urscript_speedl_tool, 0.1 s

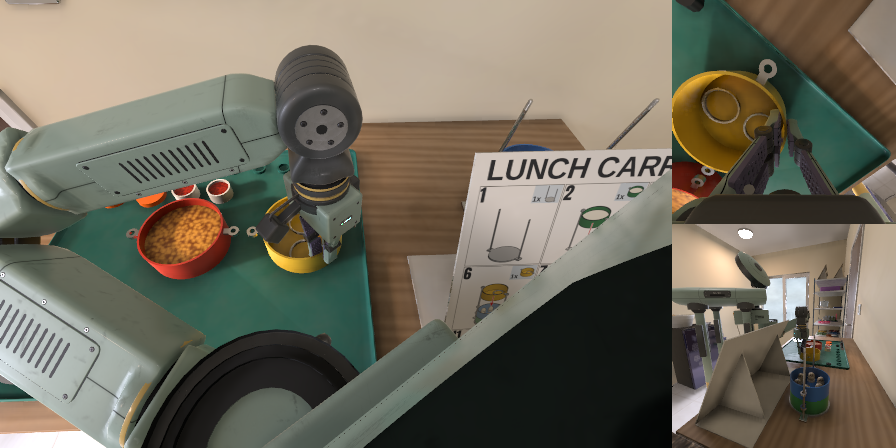R -15 387 224, 0 100 0, 65 0 -76, 7. Base. Head -33 55. Camera 437, 0 82 57, 100 0 0

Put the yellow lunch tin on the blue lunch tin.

speedl(in_tool([0.000, 0.000, -0.098, 0.00, 0.00, 0.00]), a=5)
rq_move(255)
set_base([0.000, 0.000, 0.00])
set_head([0.00, 0.00])
